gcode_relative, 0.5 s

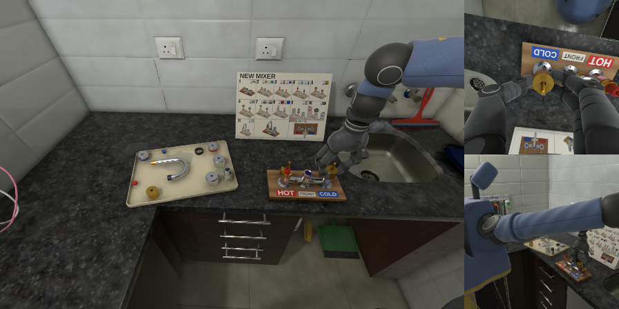R 558 -408 99, 0 0 -100, 6 100 0, 29, tips 0 -26 176, 15 26 178, -15 26 178. Base. Head -6 44. Camera 136 -16 619, 72 -7 -70, -10 -99 -1

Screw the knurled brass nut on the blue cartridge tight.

G91 G1 X-1.2 Y1.8 Z-0.2 A-0.1 B0.2 C-50.7 S14.0
